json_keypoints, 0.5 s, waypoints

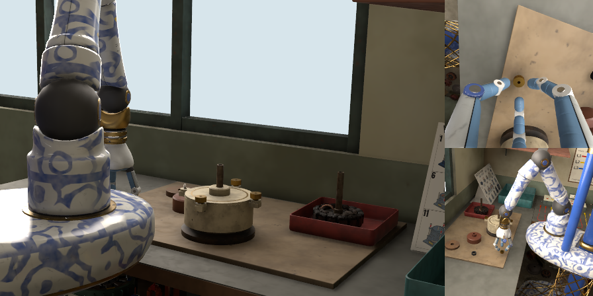R 285 262 54, 0 0 -100, 99 14 0, 35, tips 0 -26 147, 21 13 146, -22 13 146. Base. Camera -406 -1039 473, 60 78 -19, 80 -60 3
{"arm": {"points": [284.8, 262.1, 174.3, 257.9, 258.3, 54.2, 312.4, 265.7, 54.4], "thumb": [0.0, -25.9, 147.0], "index": [21.5, 13.2, 146.4], "middle": [-21.6, 13.3, 146.2]}, "base": [0.0, 0.0, 0.000]}

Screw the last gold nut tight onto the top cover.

{"arm": {"points": [284.7, 263.4, 145.8, 257.4, 259.3, 25.8, 311.5, 267.2, 25.7], "thumb": [0.0, -26.2, 146.9], "index": [21.0, 13.7, 146.8], "middle": [-21.3, 13.5, 146.1]}, "base": [-0.1, 0.0, 0.000]}
